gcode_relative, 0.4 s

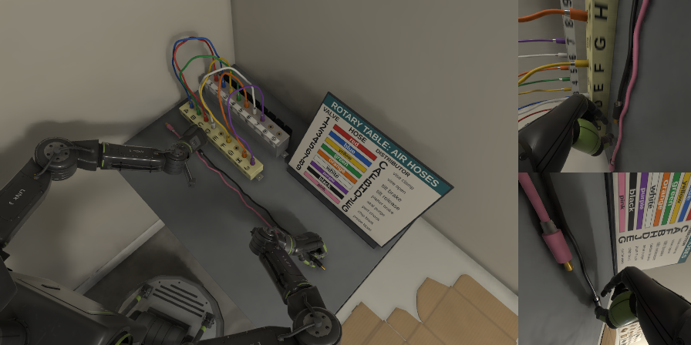R 436 -471 20, -29 -67 -68, 92 -40 0, 9, tips 15 30 124, 16 64 125, 6 43 74, -10 40 66, -22 39 59. L 672 80 20, 41 61 -68, -83 56 0, 8, tips 15 -31 124, 16 -64 125, 7 -43 74, -10 -40 66, -21 -39 59. Base. Camera 204 -361 1034, 39 15 -91, 38 -92 1

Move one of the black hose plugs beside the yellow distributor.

T1 G91 G1 X0.2 Y0.2 Z-9.6 A0.0 B0.0 C0.0 S10.5
T2 G91 G1 X-0.6 Y-0.2 Z-9.1 A-0.4 B0.0 C-0.2 S10.2
T2 M100 (thumb) -0.6 5.9 1.4
T2 M100 (index) -1.4 -4.5 1.5
T2 M100 (middle) -0.2 0.0 1.5
T2 M100 (ring) 0.0 0.6 1.1
T2 M100 (little) -0.3 0.2 1.6
